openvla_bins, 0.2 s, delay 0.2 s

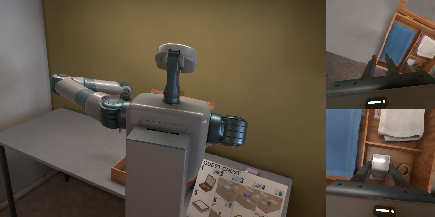R -12 433 1629, 7 81 59, 88 23 -42, 74. L -232 130 1703, -6 92 38, 100 5 4, 34. Base. Camera 1064, 6 -92 -39

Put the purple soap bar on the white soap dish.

133 99 117 128 128 128 147 128 128 128 128 128 128 67 128 128 128
